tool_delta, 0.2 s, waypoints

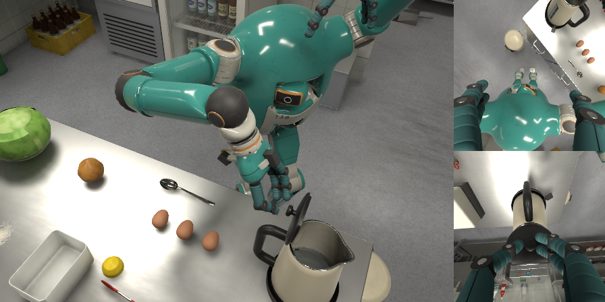R 108 614 426, 44 88 -20, 44 -2 90, 19, tips 0 -18 146, 12 18 147, -12 18 147. L 258 414 759, 0 100 0, -94 0 -34, 126, tips 0 75 145, 12 -74 147, -12 -74 147. Camera 1745, 1 74 67, 100 -1 0

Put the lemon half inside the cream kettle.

R520490480500504504553t500472499i500526499m500526499 L500500500
